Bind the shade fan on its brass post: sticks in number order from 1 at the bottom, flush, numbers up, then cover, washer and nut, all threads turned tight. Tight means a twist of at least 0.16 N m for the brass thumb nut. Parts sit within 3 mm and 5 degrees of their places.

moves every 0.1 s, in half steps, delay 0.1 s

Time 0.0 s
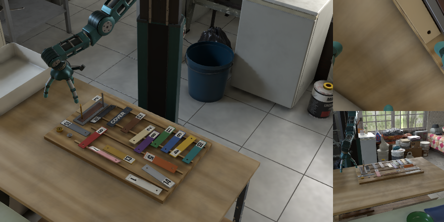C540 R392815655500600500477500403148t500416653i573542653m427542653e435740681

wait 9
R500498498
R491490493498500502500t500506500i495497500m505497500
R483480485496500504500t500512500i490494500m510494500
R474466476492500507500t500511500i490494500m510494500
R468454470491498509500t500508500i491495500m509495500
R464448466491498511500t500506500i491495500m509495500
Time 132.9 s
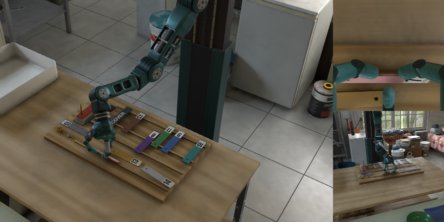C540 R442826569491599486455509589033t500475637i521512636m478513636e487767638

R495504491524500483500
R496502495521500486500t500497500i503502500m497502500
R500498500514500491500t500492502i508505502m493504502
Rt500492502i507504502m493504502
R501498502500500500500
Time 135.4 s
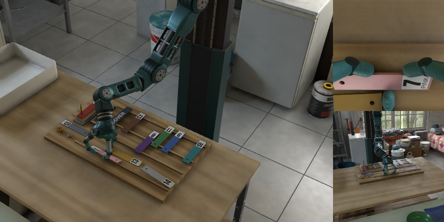C540 R441828571483595474454515588046t500468636i527516636m473515636e492774645

Rt500504500
Rt500505500i496498500m504498500
Rt500501499i499499499m502499499
R499504498t500503498i496498498m505497497
hold
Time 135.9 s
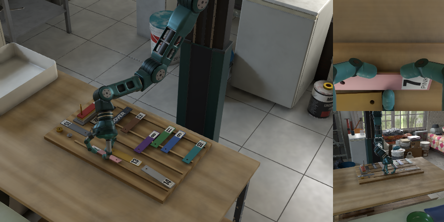C540 R441828571483595475454515588040t500472636i524514636m474515636e492775645

R499502498t500503499
R499500498
R499496498
R499492498
R499486498
R500482500t500501499m505497498
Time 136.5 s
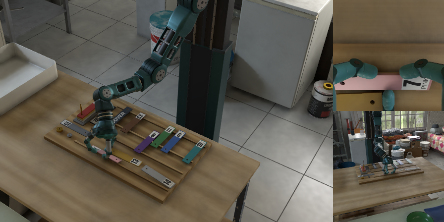C540 R441827571483595474454515588039t500473636i523513636m474515636e493775645

R500486500i499499500m504498499
hold
Rt500501500
R500500500
R500498500
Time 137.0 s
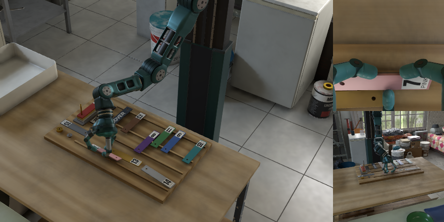C540 R441825571483595474454515587039t500473636i523513636m474515637e493775645

R500478500501500497500
R500452500505500496500
R499422498511500494500
R498406501514502491500
R492404513516522484500
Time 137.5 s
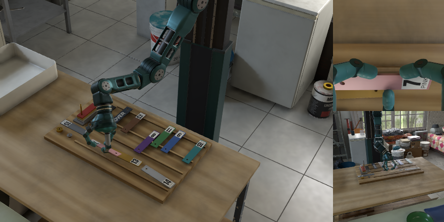C540 R441814571486597479455513588039t500473636i523513636m474515637e489771641

R484420533520546478500
R477452550521570476500
R475480562522584478500
R473498569514594485500i498499499
R473504569506596494500m505497498
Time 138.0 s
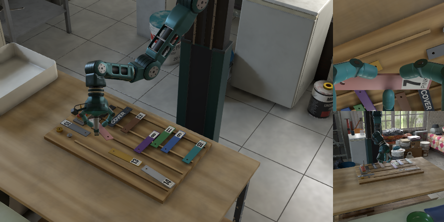C540 R437800582499600499507501600039t500473636i523513636m474515637e486768641

R478530559502582499500t500502499i497498498m506497497
R485560543501562502500t500503499
R493586524501534502500
R497594510i497498499
R500582500
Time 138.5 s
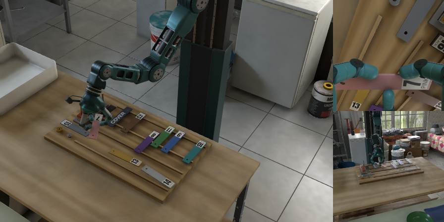C540 R433813594500600499558500581038t500474636i523513635m474515637e492776648

R500562500
R502534499500500500500
Rt500501499i498499499
Rt500501500m505497498
hold
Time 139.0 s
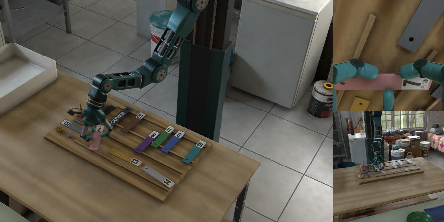C540 R433824594500600500558500581038t500474636i522513635m474515637e494777649

R500500500
R500510500
R500518500
R500520500
R500514500
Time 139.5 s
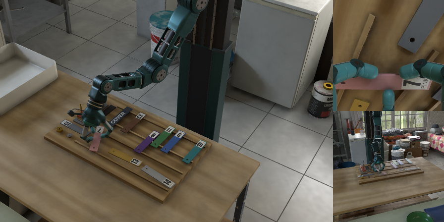C540 R433826594500600500558500581038t500474636i522513635m474515637e494777649

R500508500t500499500i500500501m503498498
R500504500t500495502i504502502m499500500
Rt500493502i506504503m497502501
Rt500494501i506504502m496502501
Rt500496501
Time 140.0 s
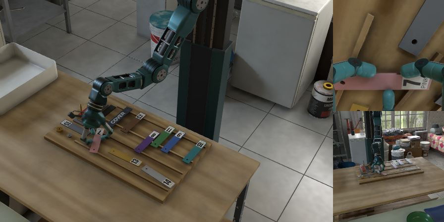C540 R433828594500600500558500581046t500469638i527515638m473516638e494778649

hold
R500496500
R500482500500498500500
R502466499500492500500
R502466495500470500500
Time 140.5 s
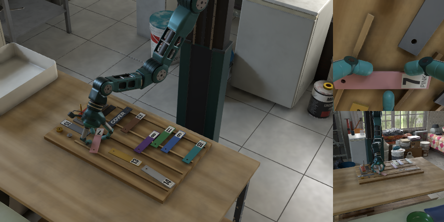C540 R433826594500600500557500582051t500466638i529517638m471517638e494777649

R508478493500442500500
R509490490500420500500
R511494488500412500500
R510494486499412498500
R509494488499418498500
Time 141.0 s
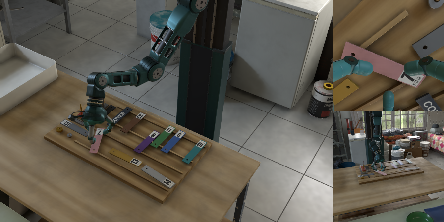C540 R435821591500600500502500600051t500466638i529517638m471517638e487773647

R507494491499434498500
R506496494500452500500
R503496497500474500500
hold
hold
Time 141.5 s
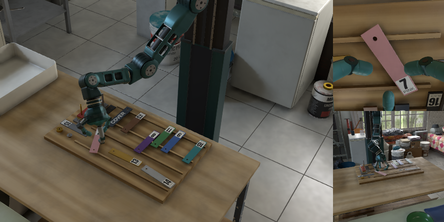C540 R437820590500600500459500591051t500466638i529517638m471517638e483768644

hold
R499520498
R499538498
R502540499
R500526500
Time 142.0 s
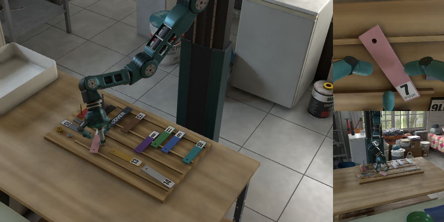C540 R437826589500600500459500591051t500466638i529517638m471517638e483768644

R500516500
R500510500
hold
hold
hold
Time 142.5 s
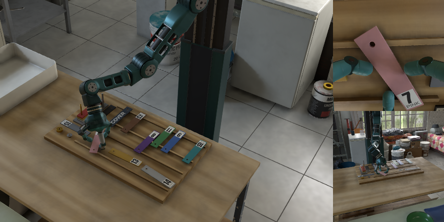C540 R437828589500600500459500591051t500466638i529517638m471517638e483768644

Rt500506498i496497498m505497498
R500500500
hold
Rm504497500
Ri499500500
hold
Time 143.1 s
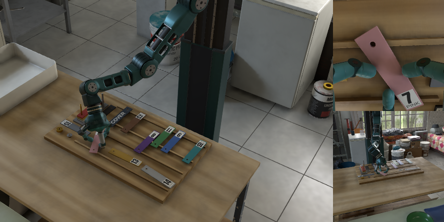C540 R437828589500600500459500591041t500472637i527515637m476514637e483768644

Rt500501500m501500500
Rt500503499i496498498m503498498
Rt500504498i494497497m505497497
Rt500504498
hold
Rt500502499i495497498m503498498
R500490500
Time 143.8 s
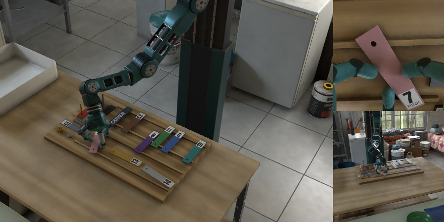C540 R437828589500600500459500591039t500474636i527515636m478513636e483768644

R500468500
R498440505i496498498m502499499
R496416514
R493404528500504500500
R489404546499512498500i495497498m502499499
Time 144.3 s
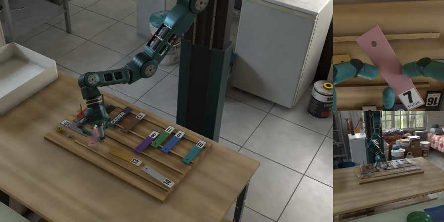C540 R436815591500600500459500591038t500474636i527515637m478512636e482768645

R484424563499522498500m503498498
R482458574501532497500t500502499i494497497
R481488579502540499500
R480500581502542499500
R478502582502538499500t500501500i496497498m501499500
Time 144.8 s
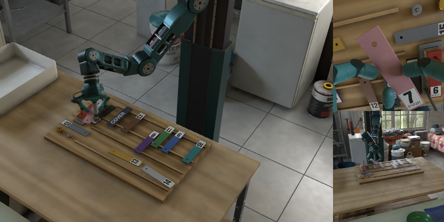C540 R432802608500600499483501599037t500475635i527516637m479512635e483773655

R477504586502532499500
R480508581500524500500
R485512565500512500500
R489510542
hold
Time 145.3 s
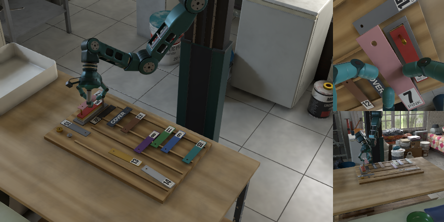C540 R427804628500600499504501600037t500475636i527516637m479512636e484776664

R499502503
hold
hold
R493502515
R485506531500502500500
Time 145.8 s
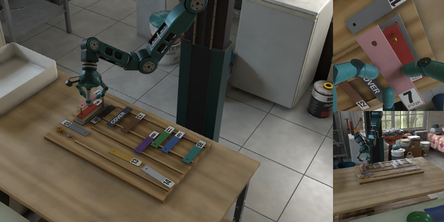C540 R427804629500600500504500600037t500475636i527516637m479512636e484776665

R483506531
R488506521
R493506511
R499508504
R502512499
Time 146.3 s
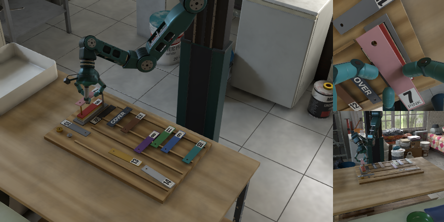C540 R424806635500600500505500600037t500475636i527516637m479512636e483776667

R502514499
R500510500
hold
hold
hold
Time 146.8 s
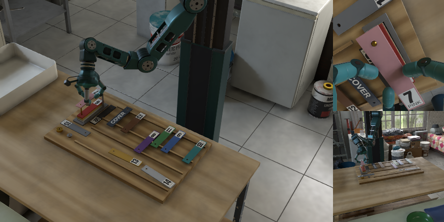C540 R424808635500600500505500600037t500475636i527516637m479512636e483777667

R500532500
R500560500
R502566499500502500500
R502550499501504502500
R502530499t500498501i497498499m499500500
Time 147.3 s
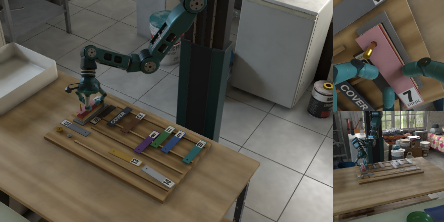C540 R424820635500600500506500600037t500475636i527516637m479512636e487779668

R502516499t500495502i500500501m495503502
Rt500492502i502501502m492504503
Rt500494502i503502502
hold
hold
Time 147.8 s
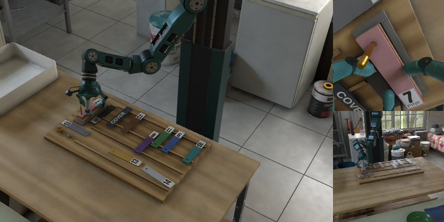C540 R424822635500600500507500600050t500467638i529517639m472516638e488779668

R500476500
R500448500
R499420498
R507410495
R534426475
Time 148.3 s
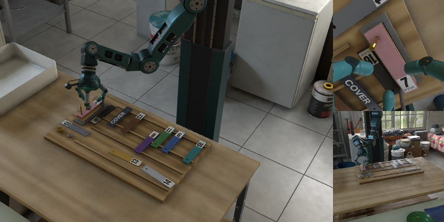C540 R424808634499600500507500600050t500467639i529517639m471517639e484777667

R564456454
R587490440
R594508435
R594516435499498498500
R592516436
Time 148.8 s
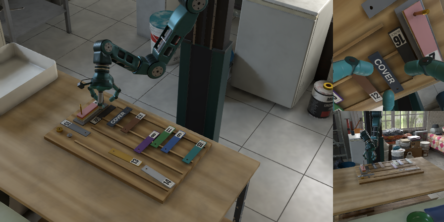C540 R445804620500600500506500600050t500467639i530517639m471517639e495782662

R592516436
R593518433
R593518433
R594516435500498500500
R592516436
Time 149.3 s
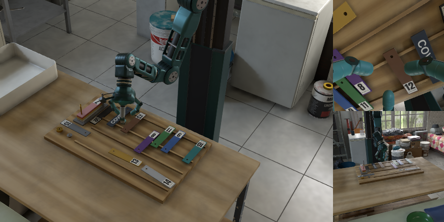C540 R468808603500600500505500600050t500467639i530517639m471517639e509787658

R590520437
R581532442
R570542452
R546548469
R523546486
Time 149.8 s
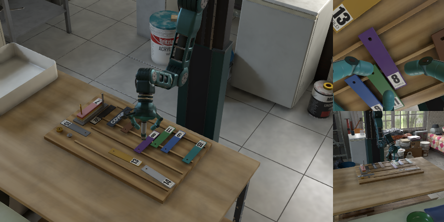C540 R487817590500600501505499600050t500467639i530517639m471517639e519789658

R505528496
hold
hold
hold
R502520499
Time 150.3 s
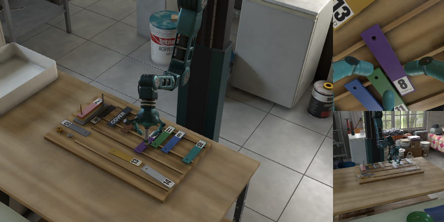C540 R488820589500600500505500600050t500467639i530517639m471517639e520789659

R501538497500502500500
R502538499
R500522500500502500500
R500512500
R500506500
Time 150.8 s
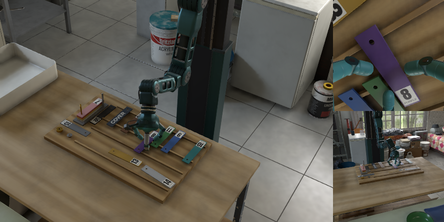C540 R488827589500600500506500600050t500467639i530517639m471517638e521790661

R495506504
R491506505
R489508506m499501501
R489508506
R493508505m498501502
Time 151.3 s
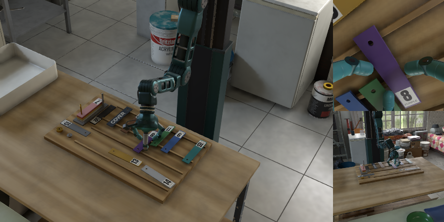C540 R487828590500600500506500600050t500467639i530517639m472516637e520790661

R497508503
Rm498501503
Rt500505498i496498498m504498500
Rm504498498
Ri496498498
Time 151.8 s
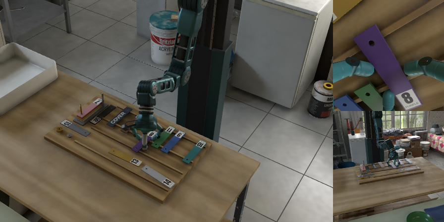C540 R486829590500600500506500600045t500470637i527516638m473516638e521790661

Ri501501500m498501500
hold
Rt500497500
Rt500501499i495497498m505497498
Rt500503498i493496496m508496496
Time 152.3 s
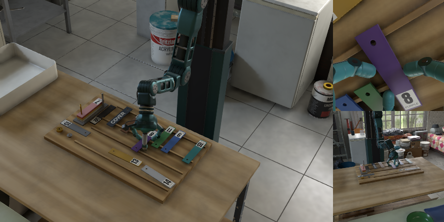C540 R486829590500600500506500600046t500470637i527516637m472516637e521790661

Rt500503500i499500499m501500499
Rt500501500i499499500
Rt500503499i496498499m503499499
Ri495497498
Rt500503499i495497498m504498498
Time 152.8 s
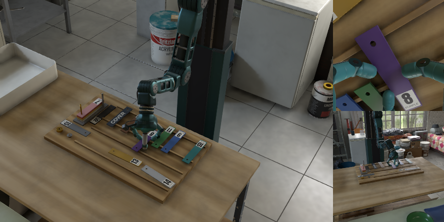C540 R486829590500600500506500600042t500472636i525515636m473516637e521790661

hold
R500488500
R500468500
R492446503
R482428510
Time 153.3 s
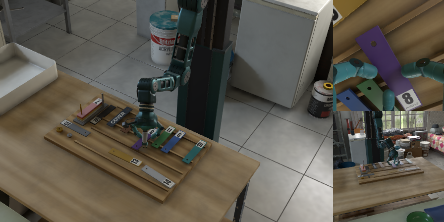C540 R486823590500600500506500600040t500473636i525515636m475515636e520789660

R469414519
R457408528
R440422540
R422448551
R412474558
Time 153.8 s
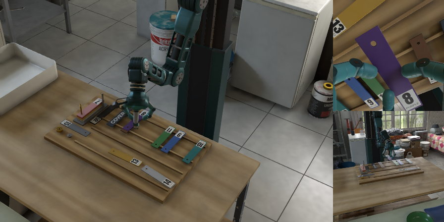C540 R473803599500600500506500600040t500473636i525515636m475514636e510786655

R407490560
R405498561500498500500
R405500563
R405500563
R405500561502498499500
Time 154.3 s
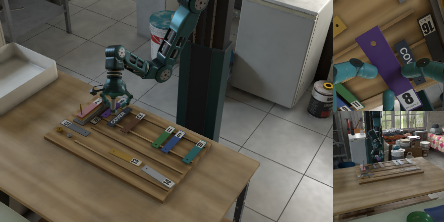C540 R449802615500600499505501600040t500473636i525515636m475514636e497782659

R407502560
R412506558
R428510549
R447510536
R467508520
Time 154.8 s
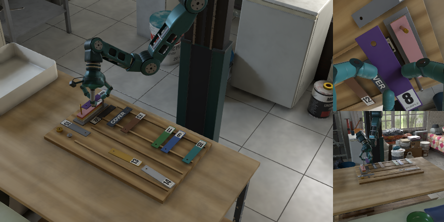C540 R429804628501600500504500600040t500473636i525515636m475514636e485777664

R484504510
R496500501
hold
hold
hold
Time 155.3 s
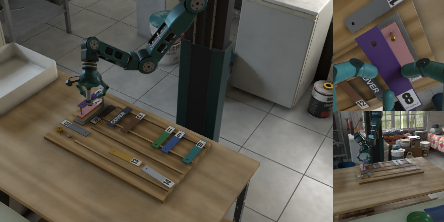C540 R427804629501600500504500600040t500473636i525515636m475514636e484776664

R491504516498498501500
R483508529498496501500
R481508530
R486506522500498500500
R493504511
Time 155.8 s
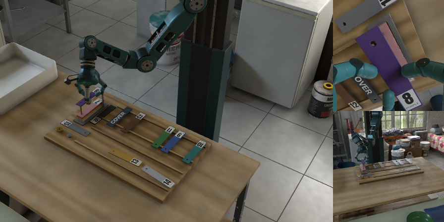C540 R424806635500600499503501600040t500473636i525515636m475514636e482776667

R499506503
R500512500
R500516500
R500512500
hold
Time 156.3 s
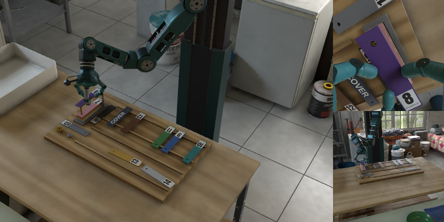C540 R423808635500600500502500600040t500473636i525515636m475514636e483776667

hold
hold
R500528500
R500556500
R502562499
R502548499501502502500t500502499
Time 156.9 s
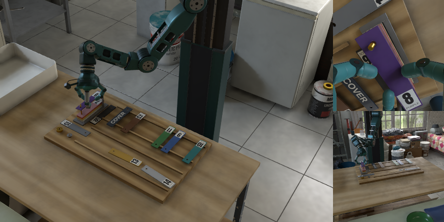C540 R423816635500600500502500600040t500473636i525515636m475514636e485778668

R502528499t500500499i497498499m501500500
R502514499500502500500t500496501i501500501m498501502
R500504500t500493503i503502502m496502503
Ri504502502m496503503
Ri504502502
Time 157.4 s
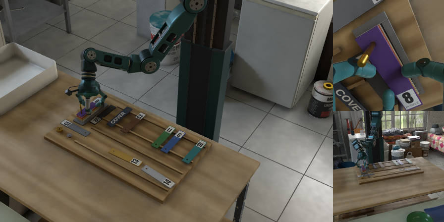C540 R424821635500600500504500600046t500468638i527516638m473515637e486779668

Rt500499500m497502501
Ri501500500m496502502
hold
R500496500m499500500
R500478500m501499499
